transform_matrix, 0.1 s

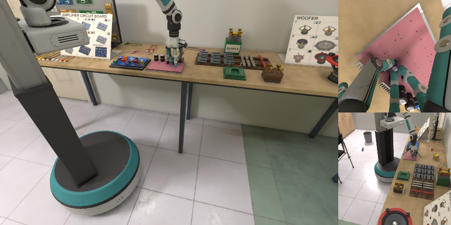R 645 -126 820, 0 -1 -100, -56 83 -1, 13, tips 0 -14 148, 113 -36 129, 9 12 148, -9 11 148, -112 -37 129. Base. Camera -81 -889 1239, 52 58 -63, 74 -67 -1
matrix: -0.829 -0.560 0.000 0.645 -0.560 0.829 -0.007 -0.126 0.004 -0.006 -1.000 0.820; gripper: 0.013; thumb: 0.000 -0.014 0.148; index: 0.113 -0.036 0.129; middle: 0.009 0.012 0.148; ring: -0.009 0.011 0.148; little: -0.112 -0.037 0.129
base: 0.000 0.000 0.000

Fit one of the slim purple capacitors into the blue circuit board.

matrix: -0.829 -0.560 -0.001 0.645 -0.560 0.829 -0.007 -0.125 0.005 -0.006 -1.000 0.818; gripper: 0.000; thumb: 0.000 -0.009 0.144; index: 0.107 -0.035 0.134; middle: 0.006 0.008 0.144; ring: -0.006 0.007 0.144; little: -0.106 -0.035 0.134
